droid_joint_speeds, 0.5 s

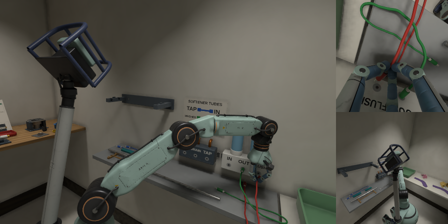R joints 50 39 44 13 86 -137, 448 -464 114, 7 -1 -100, 5 100 -1, 1, tips 0 -13 147, 5 4 147, -5 3 148. Torso joints 74. Base. Camera -346 -463 542, 84 51 -19, 52 -85 4

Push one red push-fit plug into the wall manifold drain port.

[0.06, -0.08, 0.00, 0.03, 0.08, -0.11, 0.91, 0.000, 0.000, 0.000, 0.000, 0.000, 0.000, 0.000, 0.000, 0.000, 0.000, 0.000, 0.000, 0.000]
